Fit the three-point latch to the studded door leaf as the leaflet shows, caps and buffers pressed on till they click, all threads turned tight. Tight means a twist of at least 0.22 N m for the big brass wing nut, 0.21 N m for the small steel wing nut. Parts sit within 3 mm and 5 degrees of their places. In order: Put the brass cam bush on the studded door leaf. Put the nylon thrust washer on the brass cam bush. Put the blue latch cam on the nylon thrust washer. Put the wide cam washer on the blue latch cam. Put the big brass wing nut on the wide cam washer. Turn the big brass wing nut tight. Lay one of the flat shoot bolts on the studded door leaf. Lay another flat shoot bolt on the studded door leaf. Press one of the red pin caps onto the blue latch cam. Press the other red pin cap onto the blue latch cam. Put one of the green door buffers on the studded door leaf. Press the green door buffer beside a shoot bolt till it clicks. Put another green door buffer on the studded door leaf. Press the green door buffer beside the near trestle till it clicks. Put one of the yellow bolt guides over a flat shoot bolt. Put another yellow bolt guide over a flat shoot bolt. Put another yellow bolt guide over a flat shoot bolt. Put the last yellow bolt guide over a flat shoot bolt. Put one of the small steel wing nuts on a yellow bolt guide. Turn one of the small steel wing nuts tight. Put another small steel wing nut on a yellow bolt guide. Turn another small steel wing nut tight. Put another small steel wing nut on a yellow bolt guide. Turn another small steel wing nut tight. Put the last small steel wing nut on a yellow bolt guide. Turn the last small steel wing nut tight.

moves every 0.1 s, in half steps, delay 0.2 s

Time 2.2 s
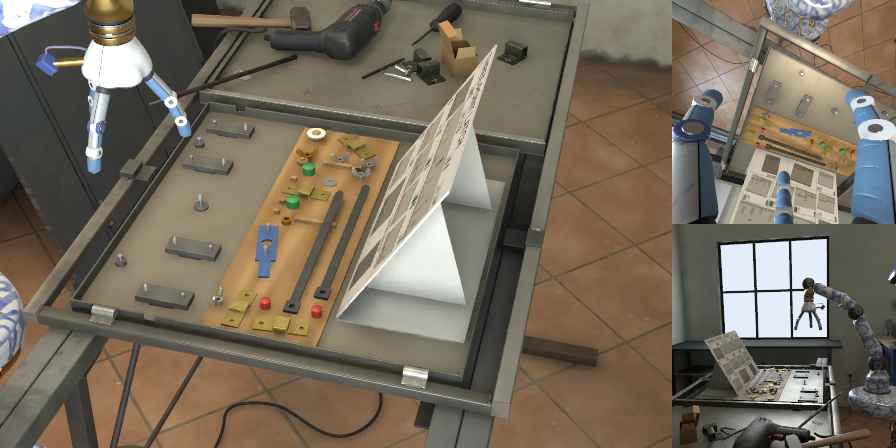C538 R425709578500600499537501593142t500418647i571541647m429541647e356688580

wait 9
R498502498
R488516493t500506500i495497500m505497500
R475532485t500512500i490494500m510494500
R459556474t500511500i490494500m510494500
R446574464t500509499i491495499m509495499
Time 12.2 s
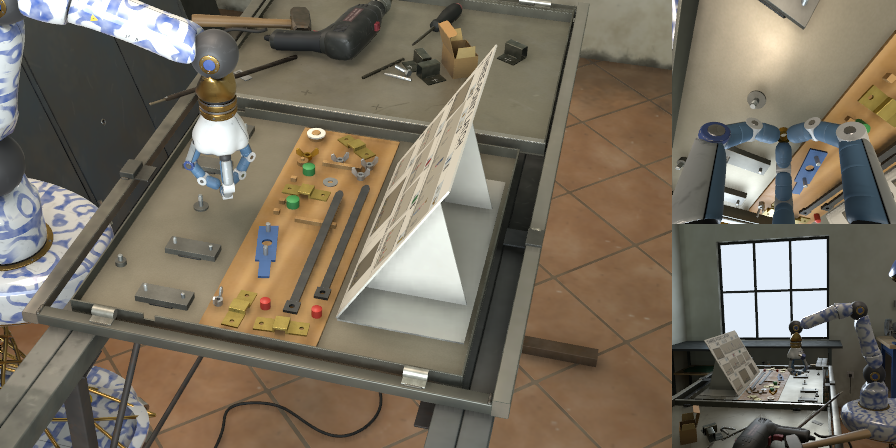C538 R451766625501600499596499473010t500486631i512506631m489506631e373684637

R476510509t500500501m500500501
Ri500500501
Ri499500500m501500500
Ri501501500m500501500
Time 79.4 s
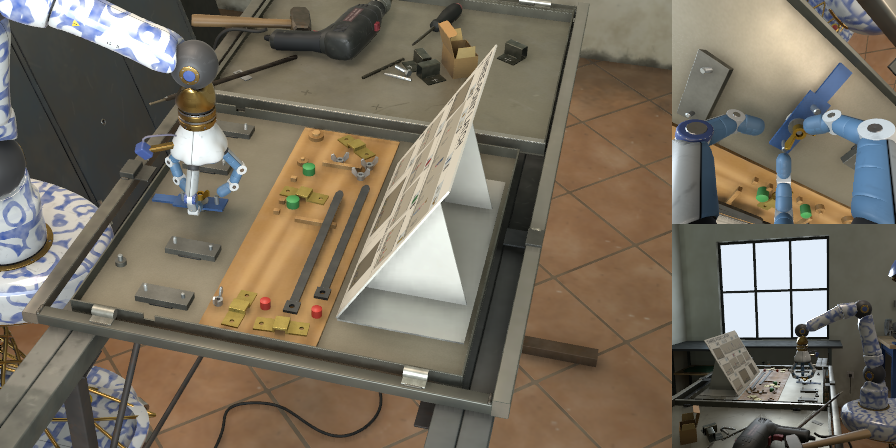C538 R447771627499600499517502599048t500468632i529514633m472516633e371684633

R444498507
R455498482
R486498453
R517500443
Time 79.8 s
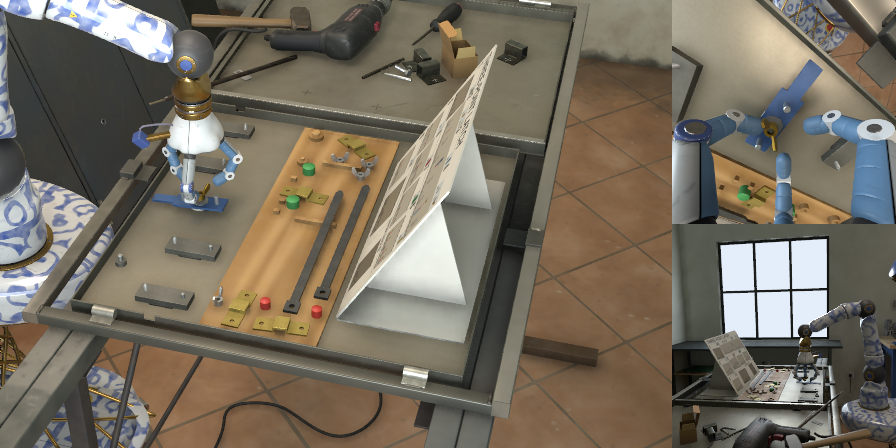C538 R441771632499600498517502599047t500468633i527516633m473515632e365682640

R539502466m499499500
R544500504m499497500
R542500538
R520500551
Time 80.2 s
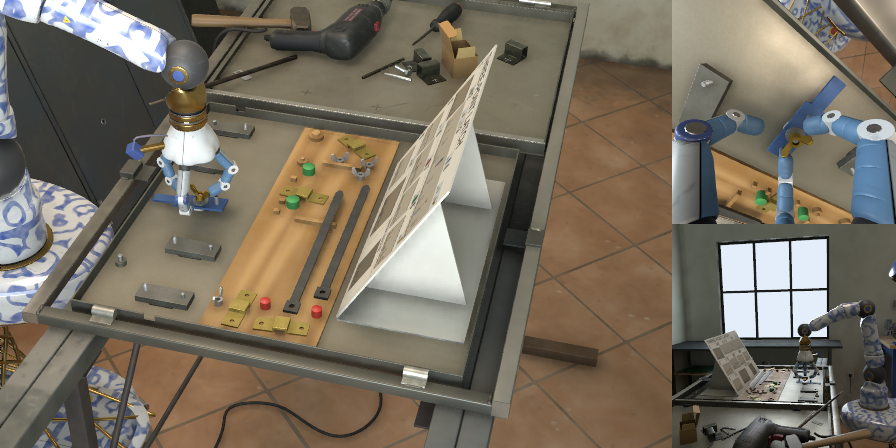C538 R444771624499600499517501599047t500468632i527516633m473516632e369683634

R478500543i498502499
R445498521i498502499
R446498492
R470500467m500501500
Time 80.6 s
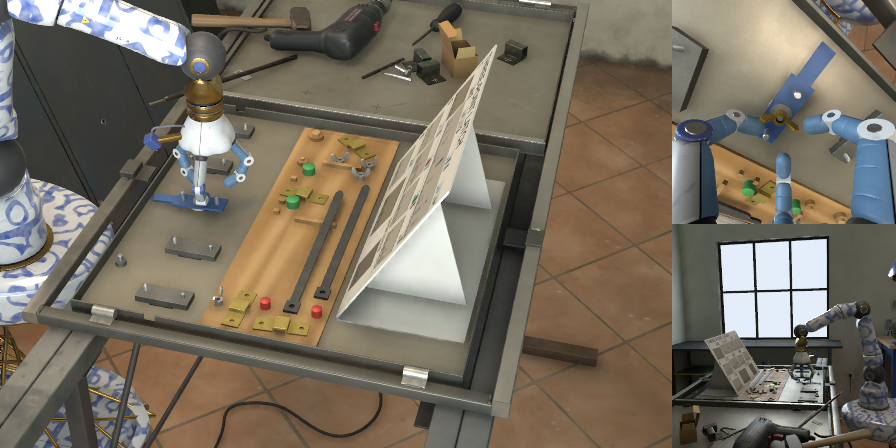C538 R446771632499600498517502599047t500468633i528515633m473515632e369683636

R503500444i501500500
R528500449
R545500486m499497500
R545500526m499496500
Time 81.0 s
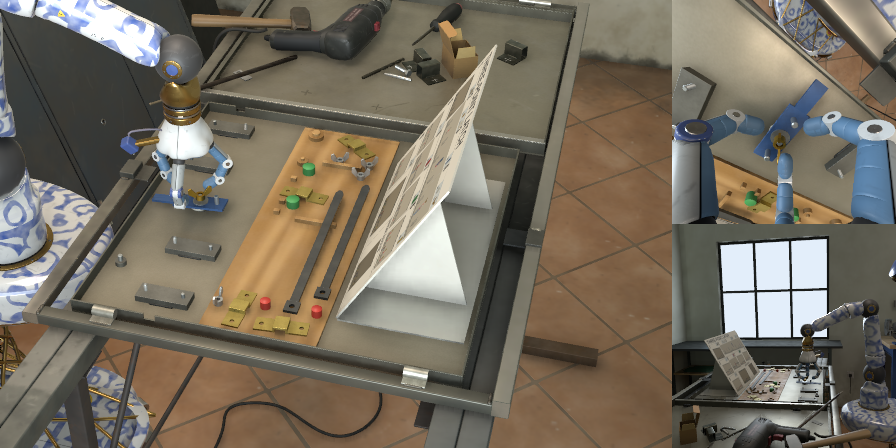C538 R439771627499600499517501599047t500468632i527516632m474519633e364682640

R530500547m500498500
R502500546i498501500m501500500
R461500532
R440500509
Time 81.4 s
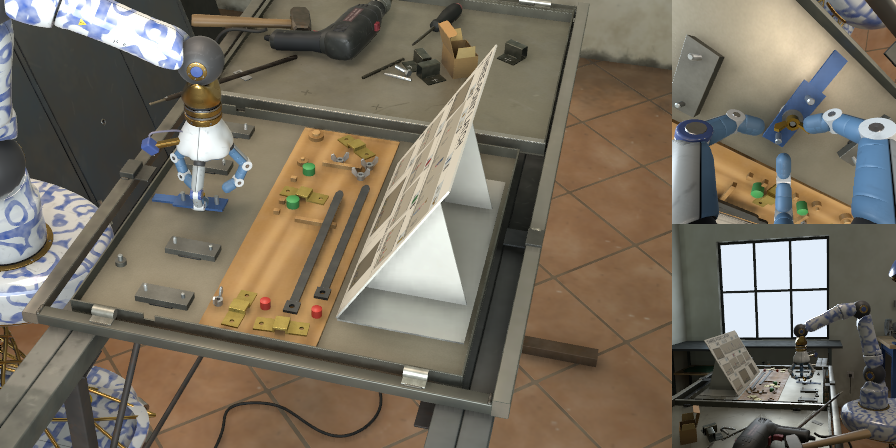C538 R447771628499600498517502599048t500468632i529515632m472515633e371683634

R455498478
R488498454
R518500445m499500500
R534500462
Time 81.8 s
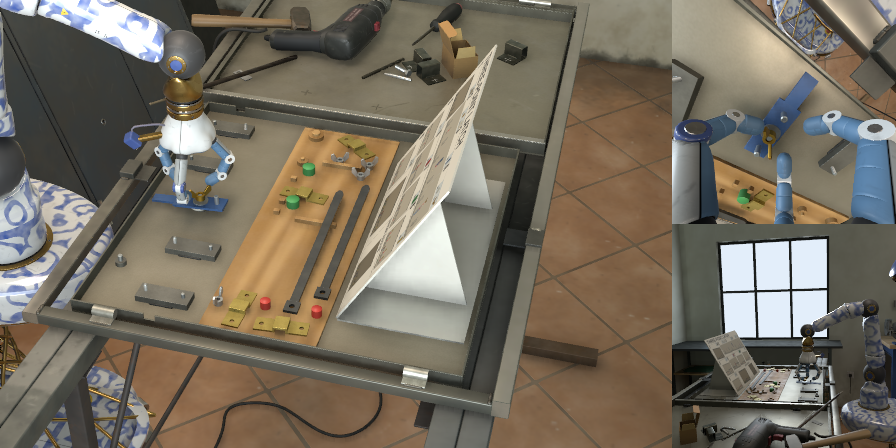C538 R439771629500600498517502599047t500468632i527516632m473516633e364682641

R548502504
R542502542m500498500
R514500551
R480500539
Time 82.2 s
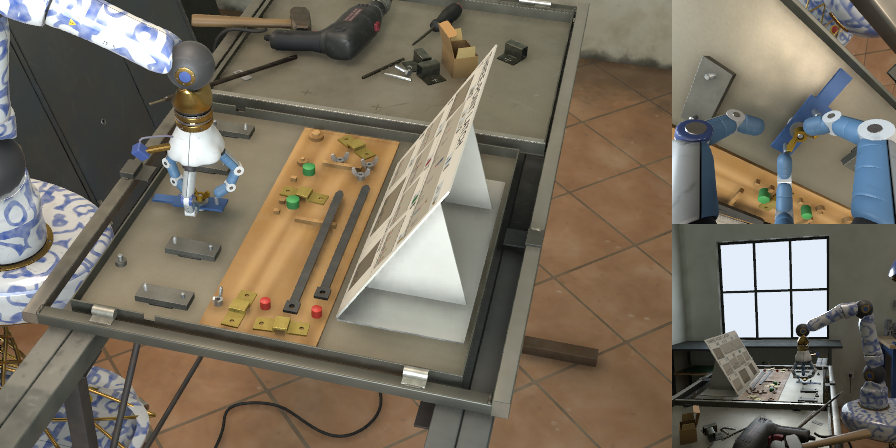C538 R445771624499600499517501599047t500468632i528515632m472516633e369683634

R449498520
R444498497
R470498463
R505500444
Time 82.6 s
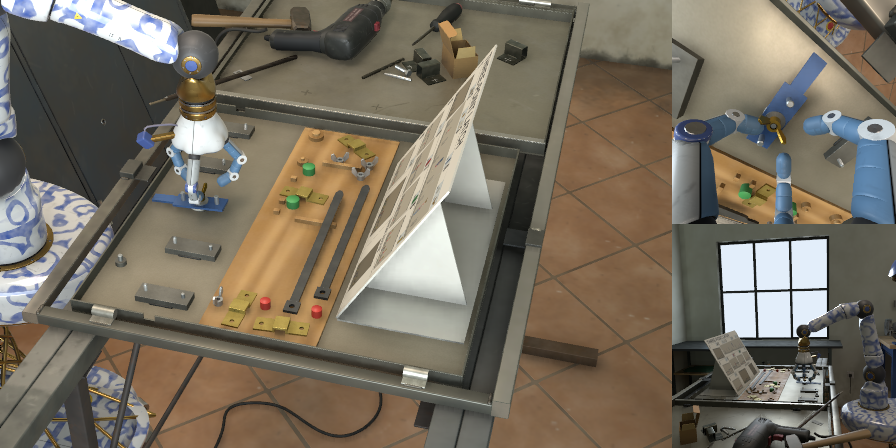C538 R443771632499600498517502599047t500468633i527516632m473516633e367682639

R530500453
R539500482
R547500524m499497500
R534500549m500499500
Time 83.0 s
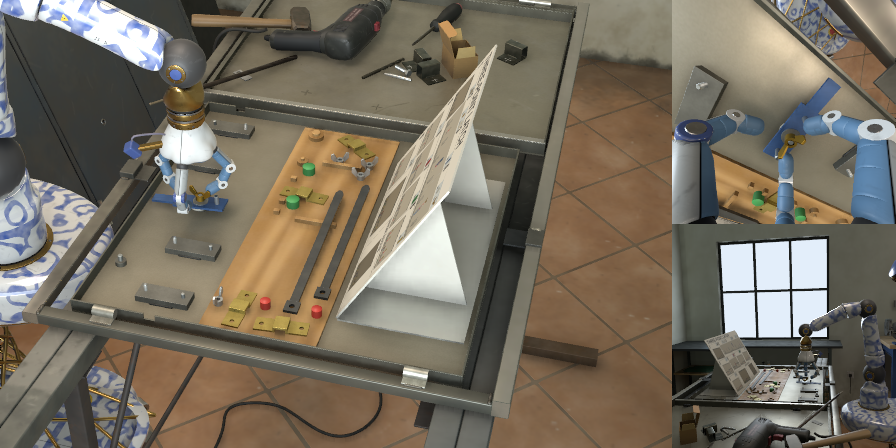C538 R441771624499600499517501599047t500468632i527516632m473518633e366682638

R496500548
R461500530i498502500
R444500509
R455500484
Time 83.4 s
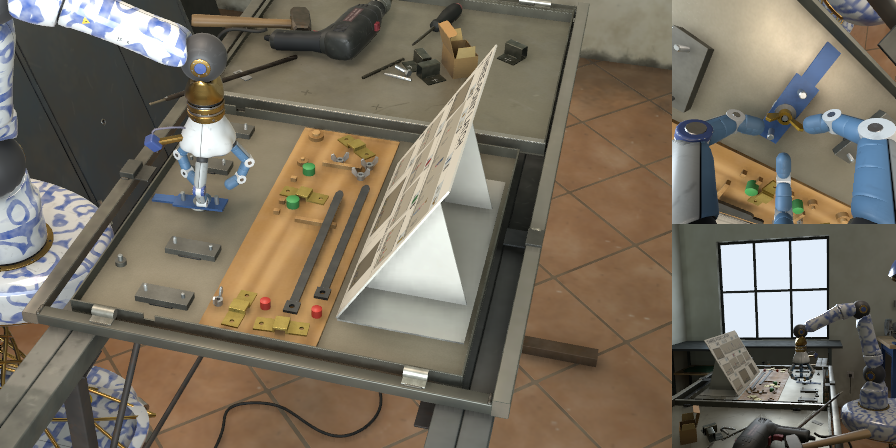C538 R447771631499600498517502599047t500468632i528515633m473515633e370683635

R486498453m500501500
R517498441
R539500466
R544500506m499497499
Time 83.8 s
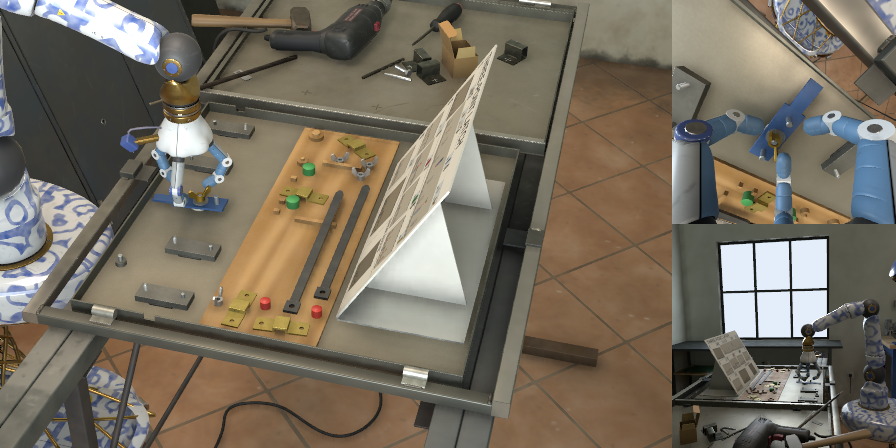C538 R439771626499600499517501599047t500468632i527516633m474518633e365682639

R542500540e531508469
R520500549m500499500
R476500539
R447500520
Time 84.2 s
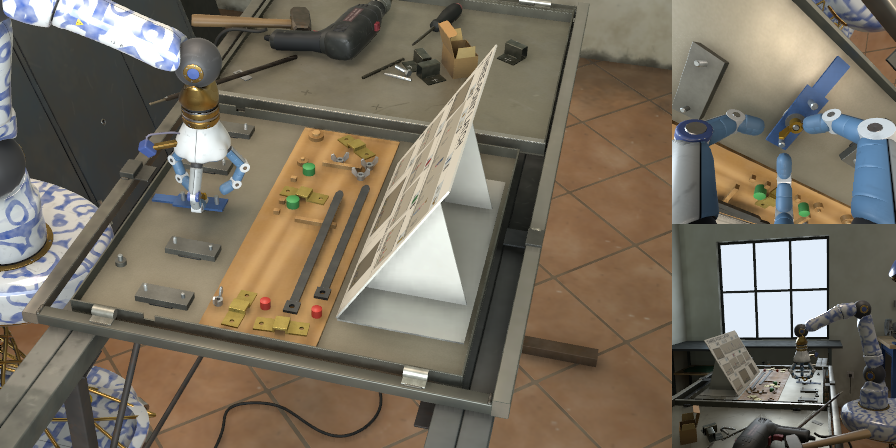C538 R447771627499600498517502599047t500468632i529514633m473516632e371683633

R446500494
R472500467
R504498446
R528498449
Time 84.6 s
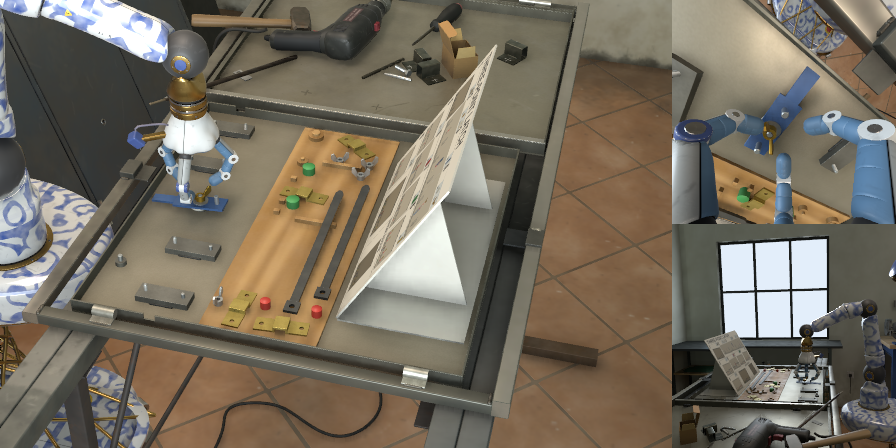C538 R440771632499600498517502599047t500468633i527516633m472516633e364682641

R545500484
R545502526
R530502549
R500500546
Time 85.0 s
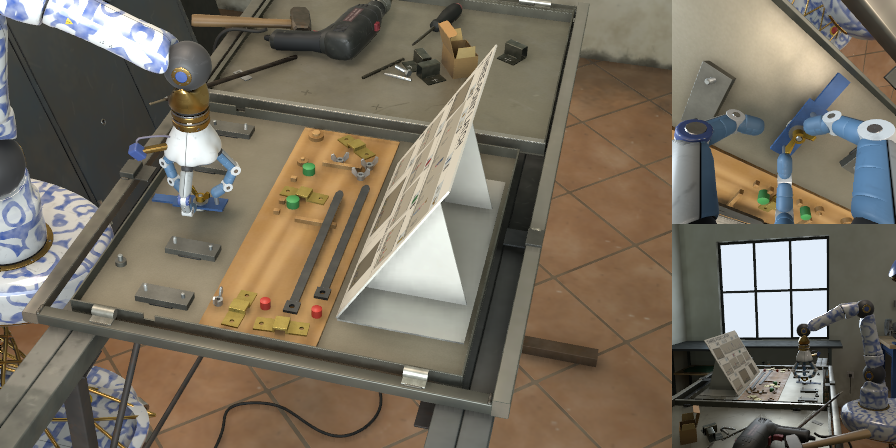C538 R444771624499600499517501599047t500468632i527516633m472516633e368683635

R459498532
R440498509
R457498478
R490500454
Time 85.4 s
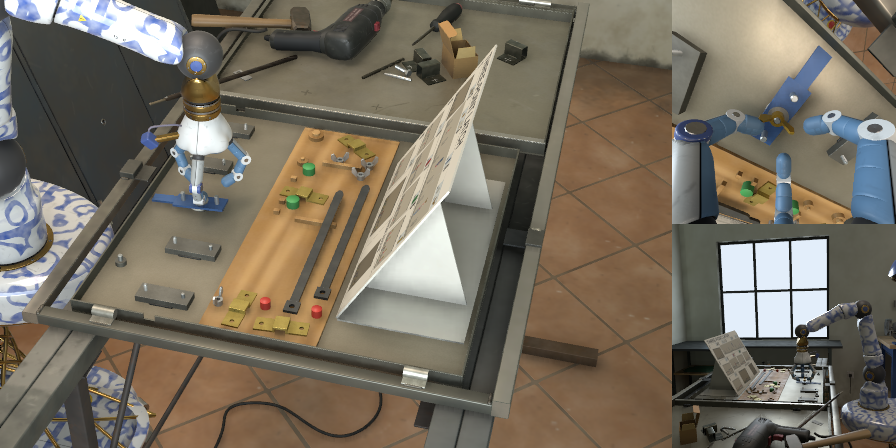C538 R444771632499600498517502599048t500468633i527516633m472516633e368683637

R518500445
R534500462
R548502504
R542502542
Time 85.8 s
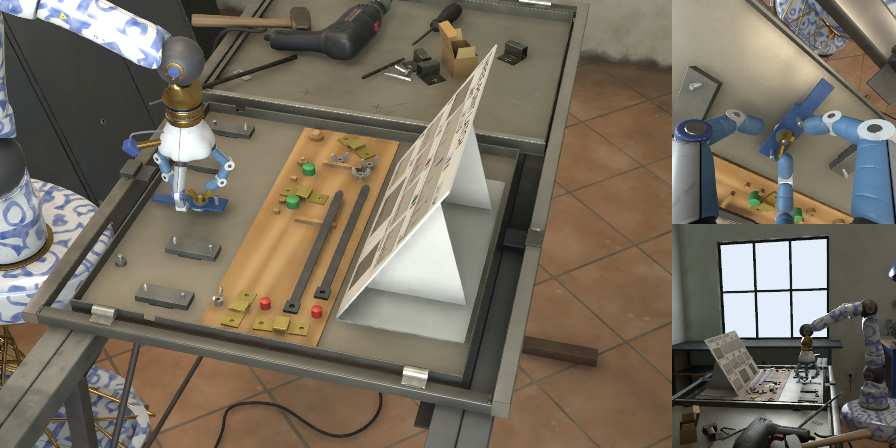C538 R440771625499600499517501599048t500468632i527516633m473518633e365682639

R514500551
R480500539
R449498520
R440498509
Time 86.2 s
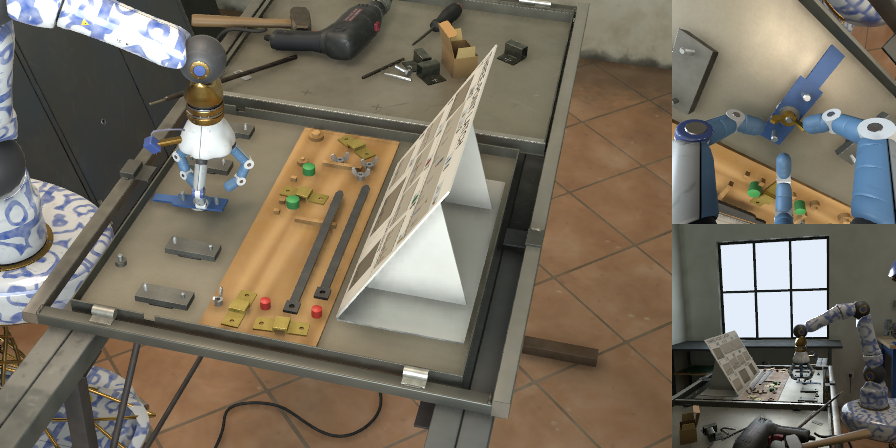C538 R447771631499600498517502599047t500468632i528515633m472516633e369683635

R462498504
R488500501t500501500
hold
hold
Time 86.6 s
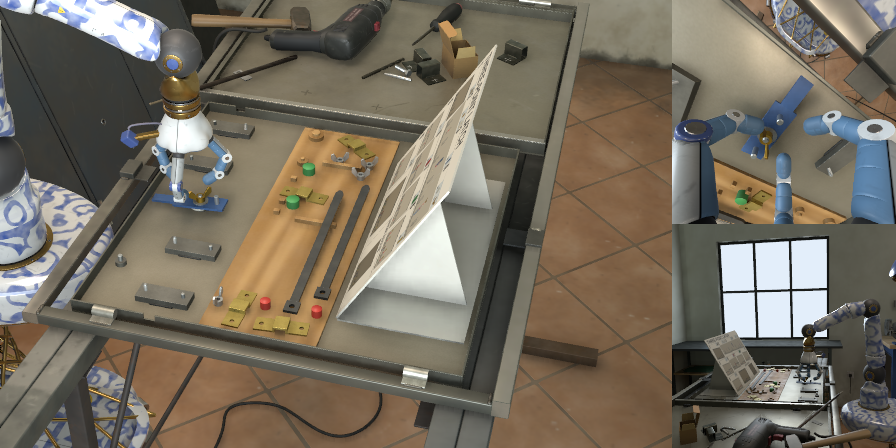C538 R438771633500600498517502599047t500468633i527516633m472516633e362682643

R504500496500502500500t500503500i496498500m504498500
R510500492t500509500i491495500m509495500
R513500487500494500500t500510500i490494500m510494500
R514500489500484500500t500503500i496497500m505497500
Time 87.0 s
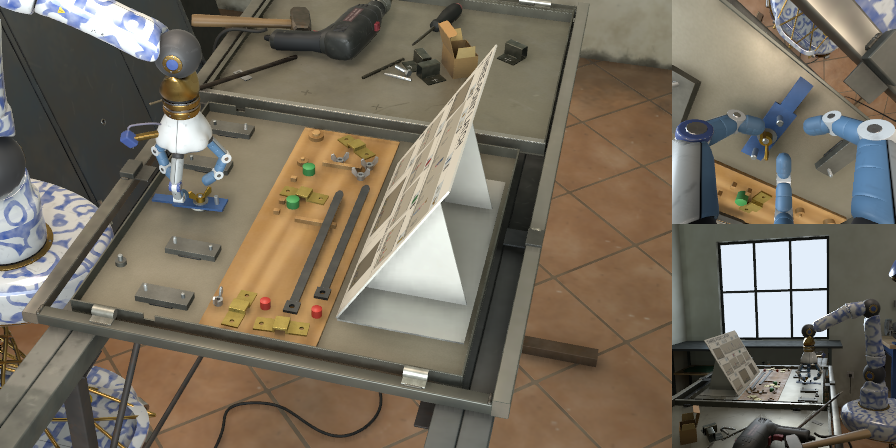C538 R438771632499600498517502598046t500469633i527516633m473515633e363682642

R512502493500484500500m501500499
R508502496500494500500t500504497i495497496m505497496
R504504498500516500500t500512493i485491489m515491489
R504504500500540500500t500518489i478487482m522487482
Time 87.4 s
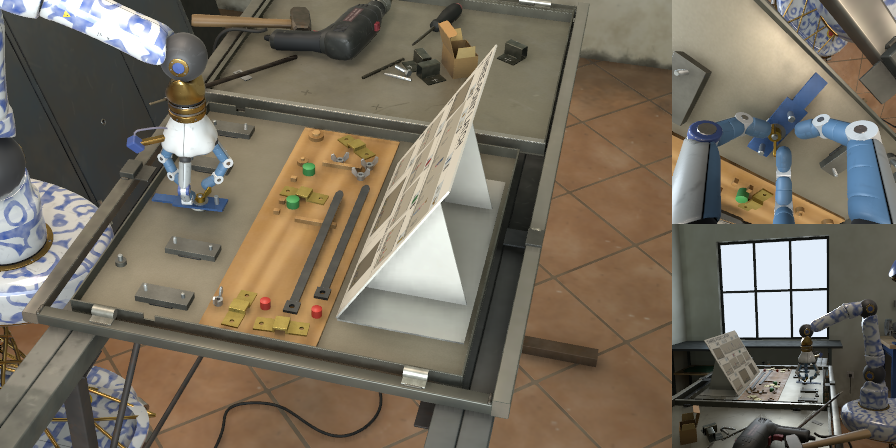C538 R440771630499600499510502599029t500476633i519511633m481511633e365682640

R504504504500574500500t500515492i483490487m517490487
R506500508500600498500t500496505i510507509m490506509
R508500508500614498500t500492507i512509511
R510502506500618500500t500491507
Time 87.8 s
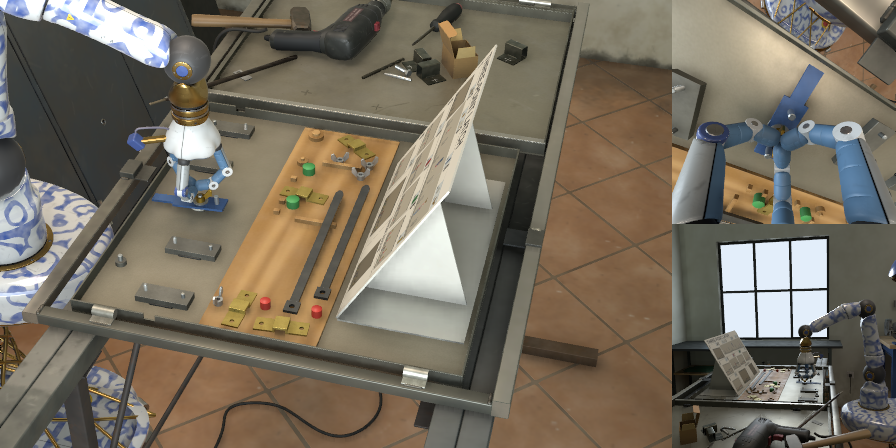C538 R441772630499600499537502593002t500487627i507502623m493502623e366682638

R510500500500618500500t500494504i505503503m495504503
R510500496500616500500m496502502
R508500494500616500500m495501502
R508500494500612500500t500501499
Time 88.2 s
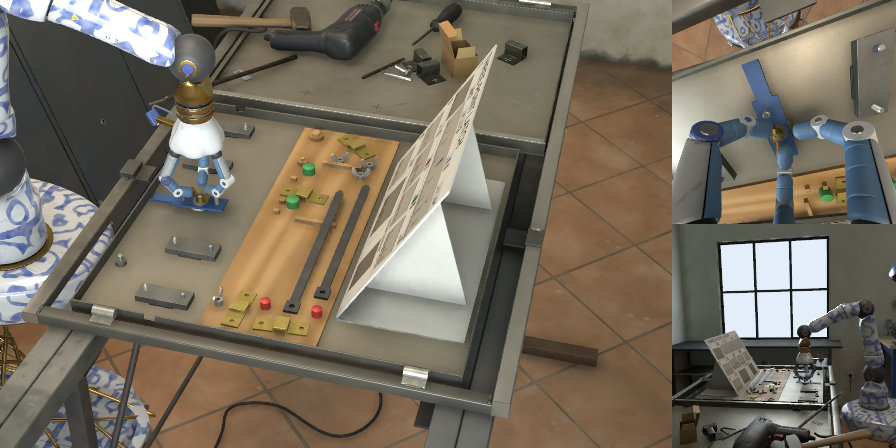C538 R443772631499600499593501536023t500478635i517510633m486510632e368683637

R504500494500590498500m494499502
R502500494500566498500t500503498
R500500494500552500500t500504498m493498502
R500500494500550500500t500504497
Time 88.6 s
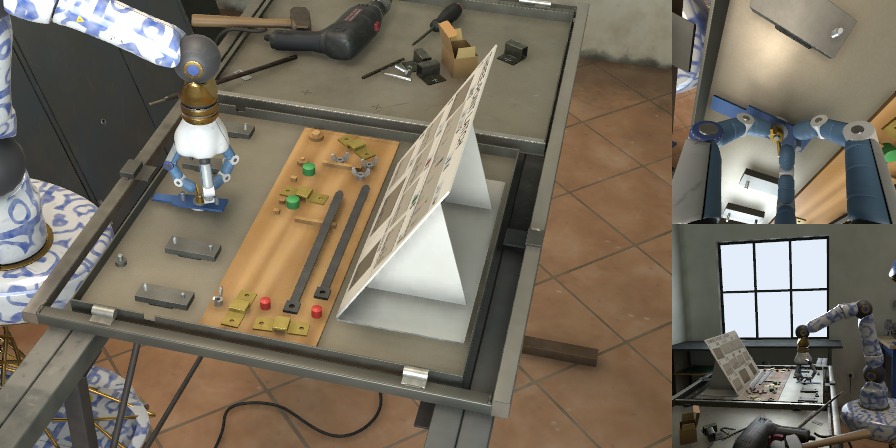C538 R445772630499600499593500462025t500476635i517510633m486512632e369683636

R500500494500550500500t500505497m492497503
R500498494500548500500m491497503
R500498494500536500500t500506497
R498498496500524498500t500507496m490497503
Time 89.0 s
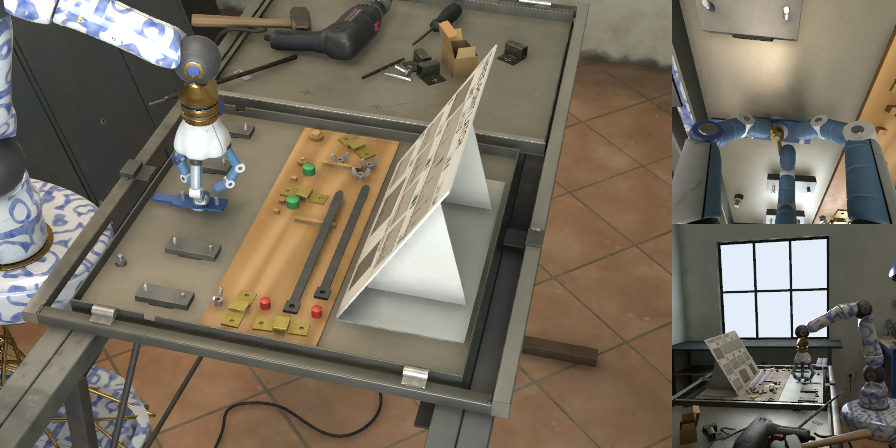C538 R445772629499600498573500432025t500477634i517510633m487513632e370683636

R498496496500518498500m490496503
R500500500500500500500t500508495m489496503
R500500500
Rt500509494m488495503
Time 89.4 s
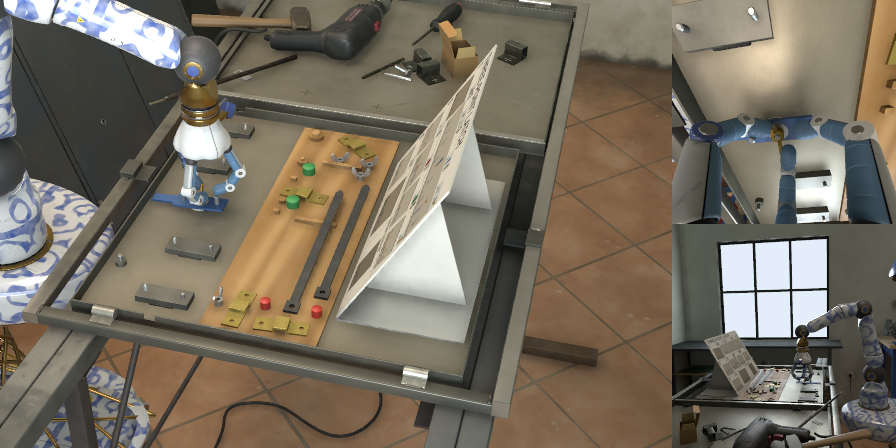C538 R445772629499600498558499419025t500477635i517510633m487513632e370683636

Rt500509494m489494503
Rm488494503
Rm487493503
R498498498502478500500t500505494i504503500m483495503
R496496500504440498500m481495503
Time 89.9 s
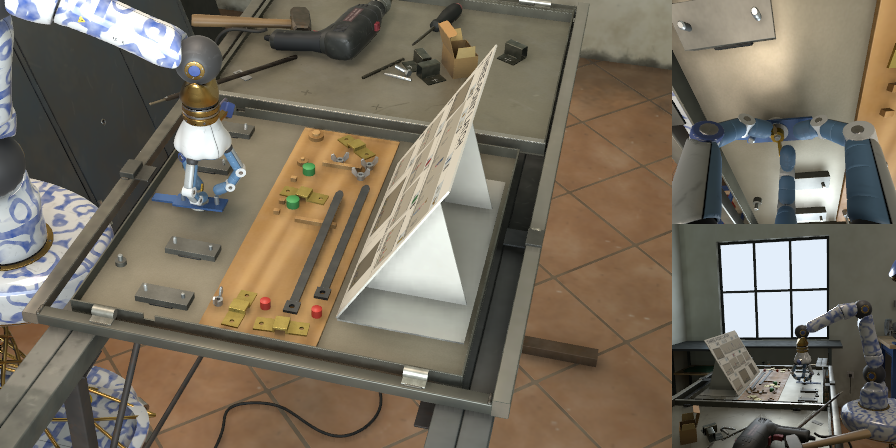C538 R445772629499600498561499421025t500478634i517510633m485513632e370683636

R496492500504428498500t500504493m481495502
R494486500504442500500t500502496m486496501
R496486502502464500500t500499499
R500484502t500495504m506501499
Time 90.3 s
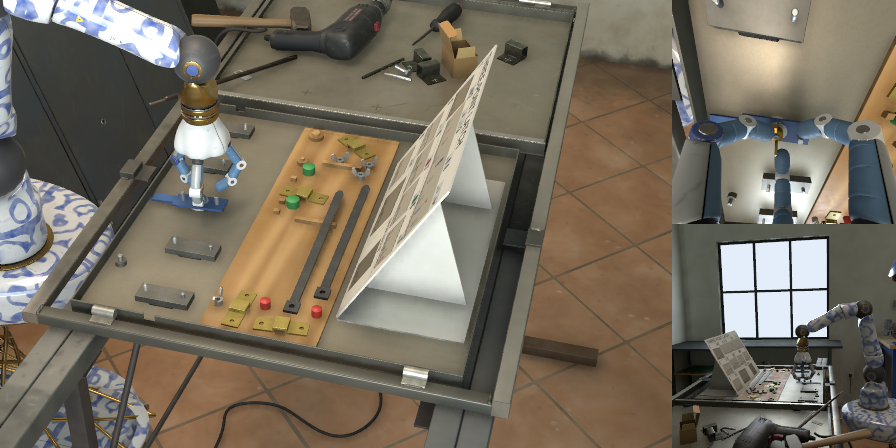C538 R445771629500600499583500445032t500481629i521512633m473511634e369683637

R500482500500494500500t500495505m510502499
R500482500502494500500m511503499
R510486494502494500500m508503499
R525494481502494500500t500499500
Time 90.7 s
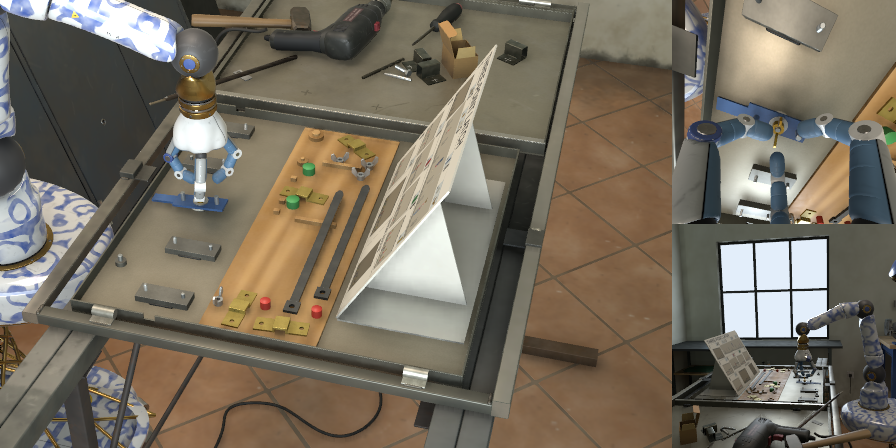C538 R445768630500600500591500460035t500477632i521513633m473509634e368683638

R546500464500494500500
R568502451500494498500
R585500438502494498500
R599500427502492498500
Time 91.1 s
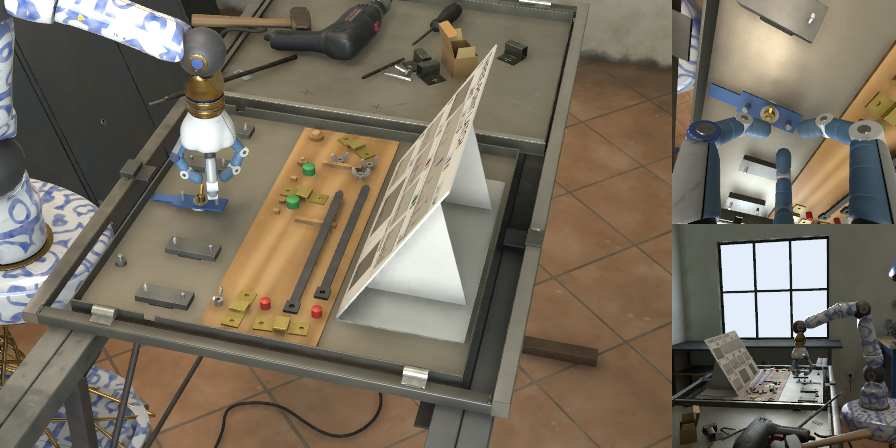C538 R452766625500600501593501464033t500476632i521513633m479512633e376685631

R609502421500492498500
R611502421500494498500
R603508425500494498500
R591516432500494498500
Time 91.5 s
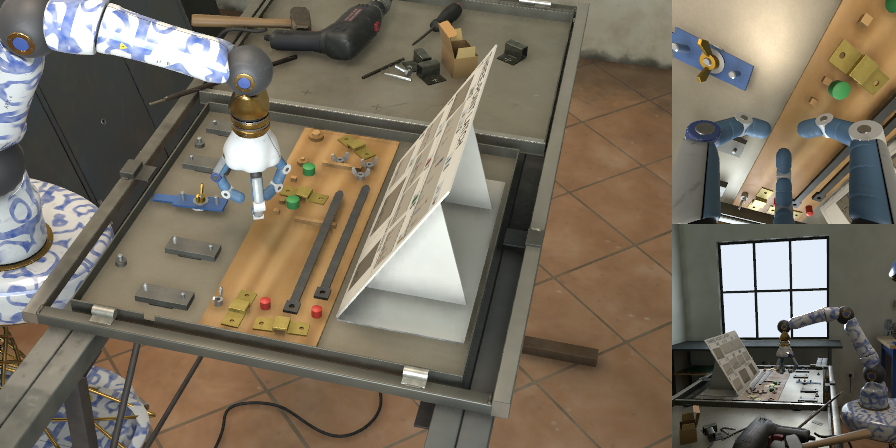C538 R470766612500600503595501468033t500476632i521513633m479512633e390692620

R574520447
R554520462500496496500
R533514476
hold
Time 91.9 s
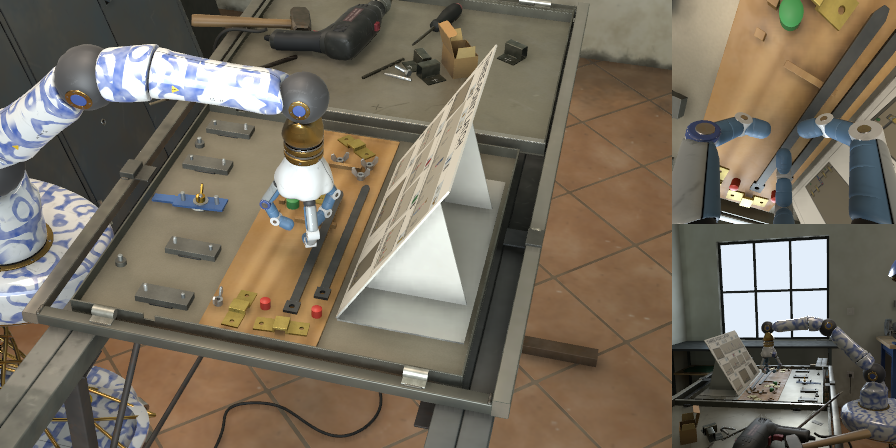C538 R489768598499600504596502472033t500476632i521513633m479512633e409709612

hold
R500498500
hold
hold
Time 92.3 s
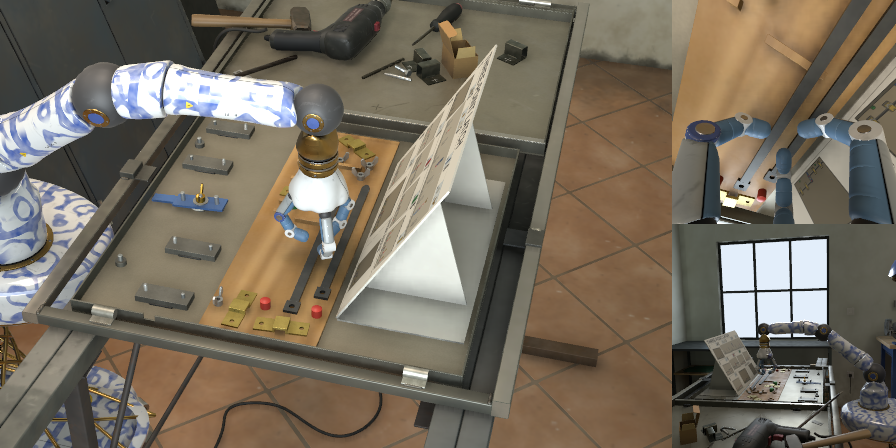C538 R493770595501600504596500473033t500476632i521513633m479512633e414713611

hold
R500504502498500500500
R502510502
R502516502
R500518500
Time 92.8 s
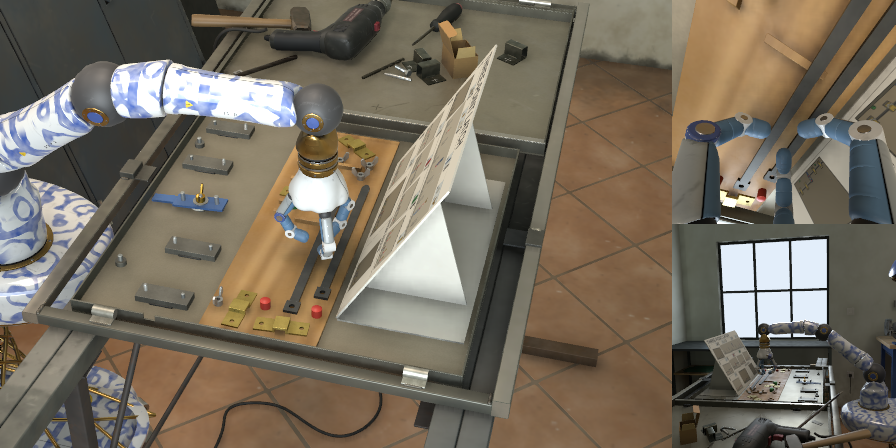C538 R493771596501600503596500473033t500476632i521513633m479512633e413713611

R500516500
R500512500
hold
hold
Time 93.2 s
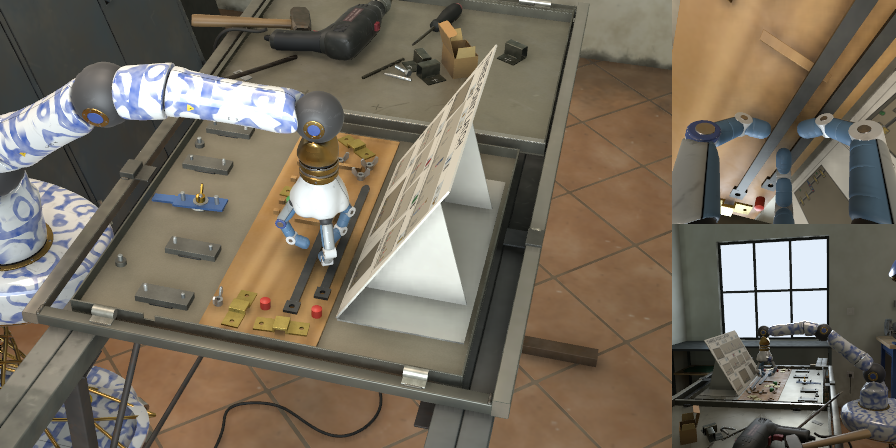C538 R493775596501600503596500473033t500476632i521513633m479512633e414713610

hold
R500500500t500504501i495497500m505497500
hold
Rt500504500m505497500
Rt500504500i495497500m505497500
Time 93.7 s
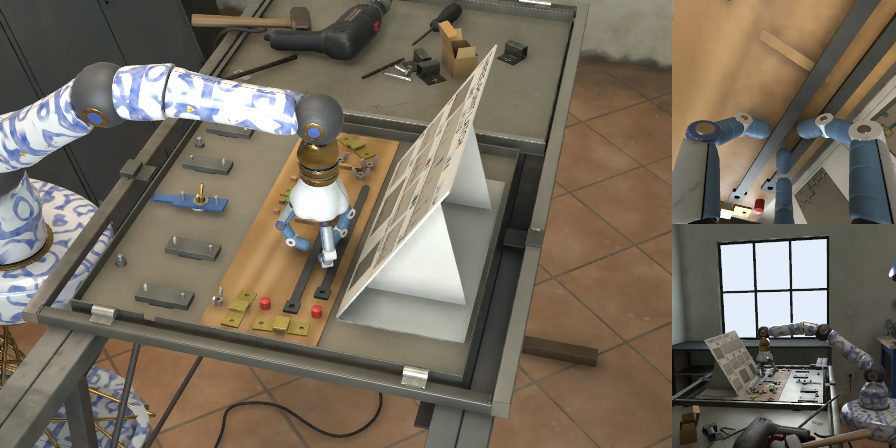C538 R493775596501600503596500473031t500476633i520512633m480511633e413713610

Rt500504500i495497500m505497500
Rt500499500i495497500m505497500
Ri495497499m505497499
Ri495497499m505497499
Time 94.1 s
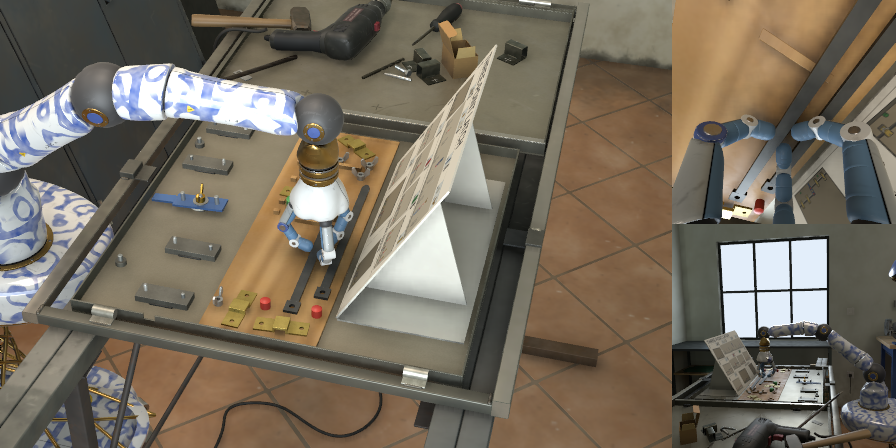C538 R493775596501600503596500473018t500481633i514509633m486508633e413713610

Ri495497499m505497499
Ri498498500m505497500
Rt500505498i498498498m502498498
Rt500508496i495496495m505496495
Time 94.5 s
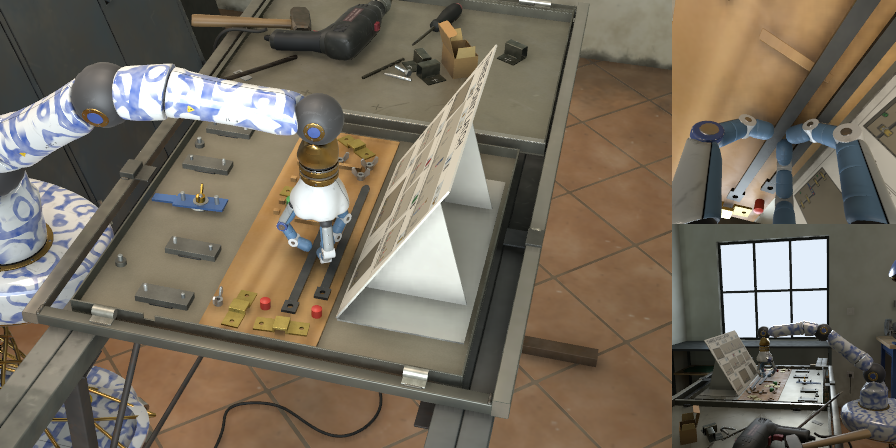C538 R493775596501600503596500473012t500479633i509506633m491506633e413713610

Rt500510495i492494492m507494492
Ri493494493
hold
Rt500508496i495493495m505493494
hold
